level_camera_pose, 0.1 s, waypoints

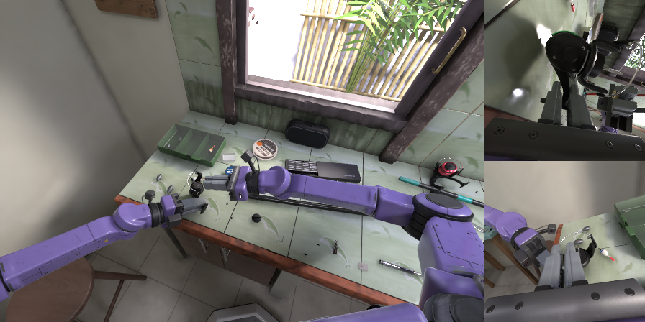R -98 538 361, -96 22 15, 19 15 97, 9. L -133 619 334, 81 38 45, 33 -92 20, 14. Base. Head -9 50. Camera 657, 0 77 64, 100 0 0
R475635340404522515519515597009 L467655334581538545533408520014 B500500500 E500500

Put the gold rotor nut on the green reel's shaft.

R476635340404522515519515597008 L467656333582538544532407519000 E501500
